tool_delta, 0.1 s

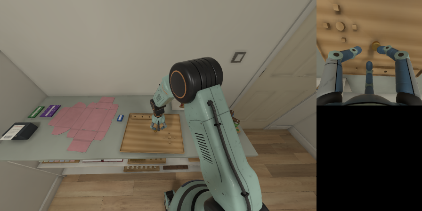R 1 689 417, 1 100 0, -88 1 47, 44, tips 0 -30 147, 26 15 146, -26 15 147. Base. Head -8 48. Camera 766, 0 74 67, 100 0 0

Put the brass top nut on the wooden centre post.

R512517514499500493501t500500499i500500500m500500500 B500500500
